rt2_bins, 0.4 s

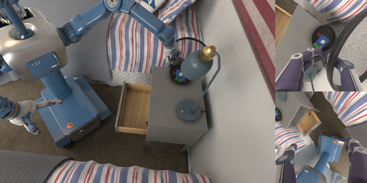R 533 -103 631, -7 40 -91, 16 -90 -41, 126, tips 0 -75 145, 12 73 147, -12 74 147. L 551 657 506, 11 39 -91, 23 88 41, 1, tips 0 12 145, 12 -6 144, -12 -6 144. Camera 990 -12 1256, -43 37 -83, 63 78 2

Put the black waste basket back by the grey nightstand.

0 128 128 128 128 128 128 0 128 128 128 128 128 128 128 128 128 128 128 128 128 128 128 159 128 149 128 128 110 130 128 111 130
